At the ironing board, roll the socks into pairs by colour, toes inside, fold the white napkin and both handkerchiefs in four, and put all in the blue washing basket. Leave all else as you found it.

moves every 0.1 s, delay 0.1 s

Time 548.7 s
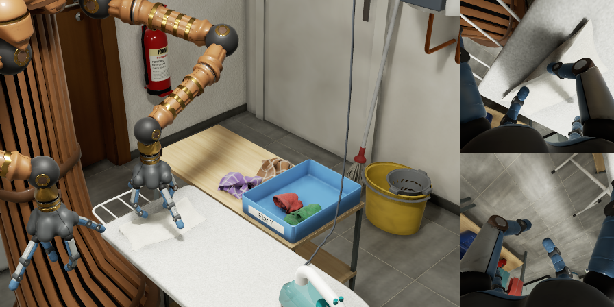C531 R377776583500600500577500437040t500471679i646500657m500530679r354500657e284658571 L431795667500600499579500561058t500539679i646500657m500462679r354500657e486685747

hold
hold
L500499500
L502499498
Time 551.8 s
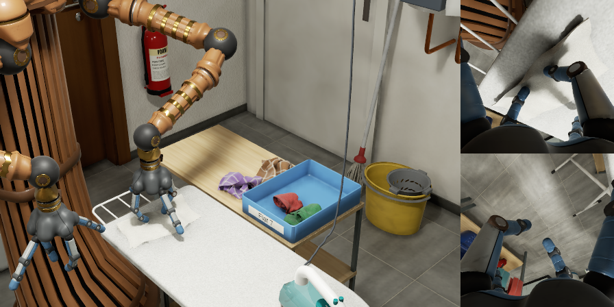C531 R377776583500600500578500437040t500471679i646500657m500530679r354500657e284658571 L431800668501600501580499560046t500529679i646500657m500464678r354500657e485687745

Lt500481489i493500506m500531485r507500506
Lt500480489i491500508m500530484r509500508
Lt500487493i491500507m500519489r508500507
Lt500494498i492500506m500508497r508500506
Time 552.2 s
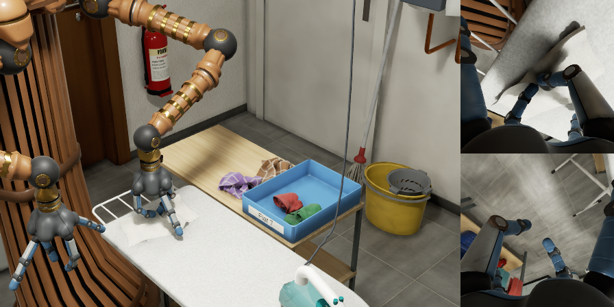C531 R377776583500600500578500437040t500471679i646500657m500530679r354500657e284658571 L431801668501600501580499560000t500511669i638500665m500492665r362500664e485688745

Lt500494499i492500506m500507498r508500506
Lt500493497i492500505m500509497r506500504
Lt500488495m500512495
Lt500485494i497500502m500514494
